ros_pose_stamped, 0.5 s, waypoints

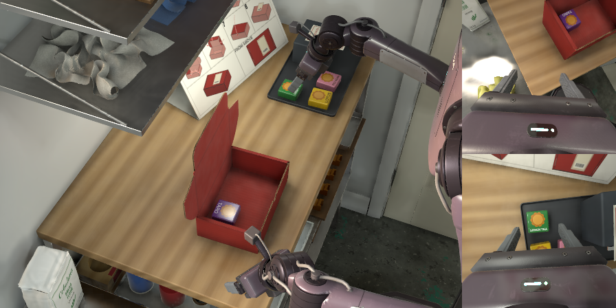R 481 -423 894, 38 -11 -92, -11 -99 7, 80. L 412 221 915, 48 -32 -82, -56 -83 -1, 89. Base. Camera 206 915 2135, 22 -62 -76, -94 -33 0
right_pose: {position: {x: 0.4813, y: -0.4229, z: 0.8944}, orientation: {x: 0.978, y: -0.045, z: 0.197, w: 0.046}}
right_gripper: {position: 0.0802}
left_pose: {position: {x: 0.4119, y: 0.2207, z: 0.9145}, orientation: {x: 0.911, y: -0.282, z: 0.290, w: 0.083}}
left_gripper: {position: 0.0893}
base: {forward: 0.0000, left: 0.0000, turn_left: 0.000}

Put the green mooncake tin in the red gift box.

right_pose: {position: {x: 0.4921, y: -0.4268, z: 0.8502}, orientation: {x: 0.987, y: -0.049, z: 0.155, w: 0.017}}
right_gripper: {position: 0.0722}
left_pose: {position: {x: 0.4126, y: 0.2206, z: 0.9142}, orientation: {x: 0.911, y: -0.282, z: 0.290, w: 0.084}}
base: {forward: 0.0000, left: 0.0001, turn_left: 0.000}
